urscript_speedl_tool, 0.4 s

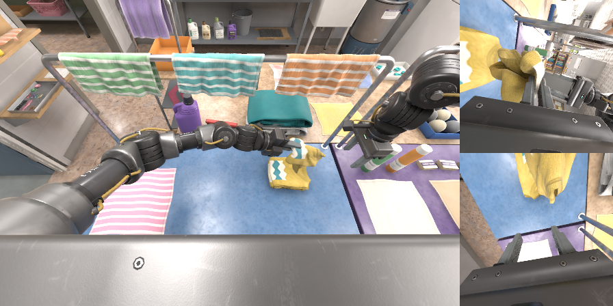R 412 503 301, 0 100 0, 1 0 100, 60. L 245 535 360, 94 33 5, 33 -94 0, 9. Base. Head 0 58. Camera 1625, 0 85 53, 100 0 0

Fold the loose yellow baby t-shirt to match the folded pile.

speedl(in_tool([0.000, 0.000, 0.000, 0.00, 0.00, 0.00]), a=5) # right
rq_move(117) # right
speedl(in_tool([0.000, 0.000, 0.000, 0.00, 0.00, 0.00]), a=5) # left
rq_move(239) # left
set_base([0.000, 0.000, 0.000])
set_head([0.00, 0.00])
